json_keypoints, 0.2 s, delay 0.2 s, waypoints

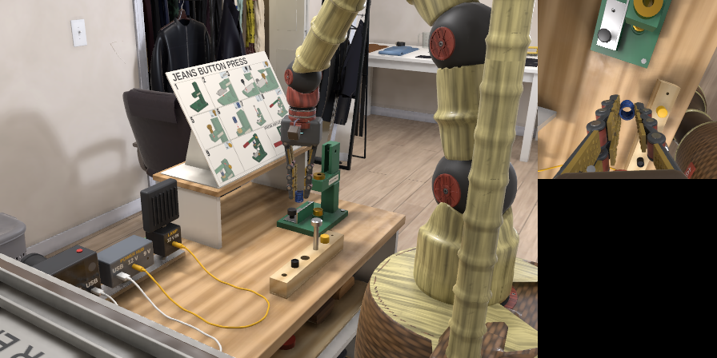R 487 -219 152, 1 1 -100, -93 -36 -1, 19. Base. Camera -166 879 668, 52 -77 -36, -83 -56 0
{"arm": {"points": [486.5, -220.7, 271.5, 505.7, -212.1, 151.8, 468.9, -226.1, 151.3]}, "base": [0.0, 0.0, 0.000]}

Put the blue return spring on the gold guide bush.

{"arm": {"points": [499.9, -310.2, 309.5, 515.2, -305.1, 189.6, 485.4, -316.6, 189.5]}, "base": [0.0, 0.6, 0.000]}
